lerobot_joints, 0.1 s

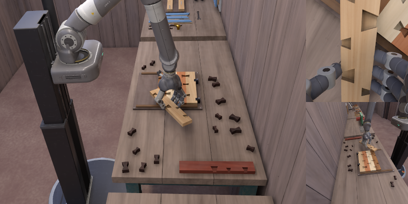R joints 0 44 -1 122 2 17 -40, 489 -7 85, 0 1 -100, 88 48 0, 50, tips 0 -38 175, 30 35 178, 0 36 178, -30 36 178. Torso joints 956. Base. Camera 419 -1309 1077, -1 80 -60, 100 -2 -4
{"j1.pos": 0.1, "j2.pos": 43.7, "j3.pos": -1.4, "j4.pos": 122.2, "j5.pos": 2.5, "j6.pos": 16.7, "j7.pos": -40.2, "grip.pos": 33, "thumb_x.pos": 0.0, "thumb_y.pos": -38.0, "thumb_z.pos": 175.5, "index_x.pos": 30.3, "index_y.pos": 35.4, "index_z.pos": 178.3, "middle_x.pos": 0.0, "middle_y.pos": 35.6, "middle_z.pos": 178.3, "ring_x.pos": -30.3, "ring_y.pos": 35.8, "ring_z.pos": 177.7, "t1.pos": 956.0, "forward.pos": 0.0, "left.pos": 0.0, "turn_left.pos": 0.0}

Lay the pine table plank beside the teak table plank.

{"j1.pos": -8.2, "j2.pos": 42.9, "j3.pos": -1.9, "j4.pos": 126.1, "j5.pos": 9.1, "j6.pos": 13.3, "j7.pos": -29.6, "grip.pos": 23, "thumb_x.pos": 0.0, "thumb_y.pos": -18.3, "thumb_z.pos": 170.8, "index_x.pos": 30.3, "index_y.pos": 23.6, "index_z.pos": 176.0, "middle_x.pos": 0.0, "middle_y.pos": 23.8, "middle_z.pos": 176.1, "ring_x.pos": -30.3, "ring_y.pos": 25.5, "ring_z.pos": 175.9, "t1.pos": 956.1, "forward.pos": -0.1, "left.pos": 0.0, "turn_left.pos": 0.0}
